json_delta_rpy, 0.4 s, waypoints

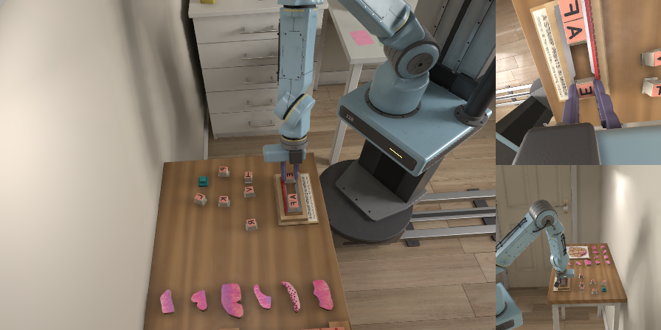R 481 30 53, 18 29 -94, 84 -54 -1, 21. Base. Camera 875 426 809, -33 -52 -79, -81 58 -4

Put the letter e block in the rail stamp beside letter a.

{"arm": {"position": {"x": 2.2, "y": 4.4, "z": -1.4}, "grip": 0.00}, "base": {"forward": 0.0, "left": 0.1, "turn_left": 0.0}}
